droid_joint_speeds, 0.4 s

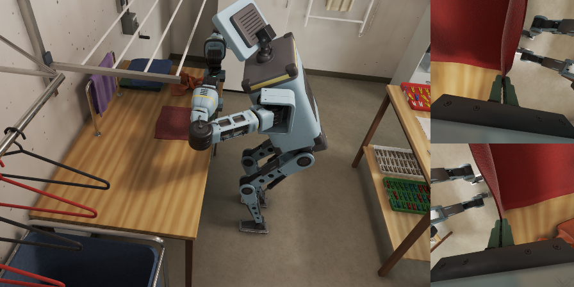R joints 118 33 -80 129 98 -98 7, 350 -102 933, -6 0 -100, 100 0 -6, 3. L joints 115 38 -80 134 95 -97 7, 338 126 916, -6 0 -100, -100 -1 6, 6. Torso joints 370. Base. Camera 222 1434 1994, 5 -73 -69, -99 -12 6

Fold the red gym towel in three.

[-0.13, -0.07, -0.03, -0.58, 0.16, -0.07, -0.47, 1.00, -0.12, -0.05, -0.03, -0.53, 0.20, -0.05, -0.45, 0.93, 0.000, 0.000, 0.000, 0.000]
